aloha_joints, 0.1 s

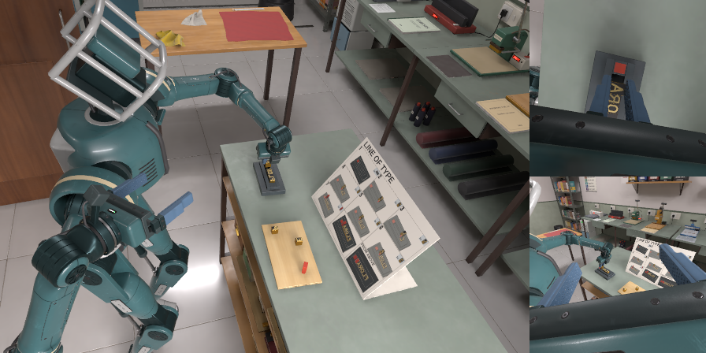R joints -17 66 86 129 -36 71 -21, 232 -291 525, 54 84 -7, 83 -52 22, 110. L joints 75 45 -87 96 -113 106 155, 455 305 76, -11 42 -90, 97 25 0, 20. Torso joints 441. Base. Camera 388 -794 1083, 4 71 -71, 100 4 9
[1.301, 0.790, -1.524, 1.667, -1.966, 1.856, 2.698, 0.18, -0.295, 1.148, 1.509, 2.243, -0.623, 1.244, -0.370, 1.00, 0.441, 0.000, 0.000, 0.000]

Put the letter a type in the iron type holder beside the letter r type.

[1.295, 0.786, -1.527, 1.657, -1.973, 1.847, 2.694, 0.00, -0.295, 1.148, 1.509, 2.243, -0.622, 1.244, -0.370, 1.00, 0.441, 0.000, 0.000, 0.000]
